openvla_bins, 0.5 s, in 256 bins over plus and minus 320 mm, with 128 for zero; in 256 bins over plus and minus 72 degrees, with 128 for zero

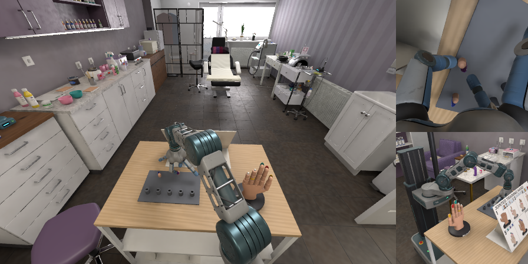R -119 214 884, 0 81 59, -44 53 -73, 32, tips 0 -25 157, 124 0 138, 0 25 157, -124 0 138. Base. Camera 753, 0 -81 -59

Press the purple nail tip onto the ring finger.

128 136 134 128 128 128 51 128 128 128 128 128 128 128 128 128 128 128 128 128 128 128
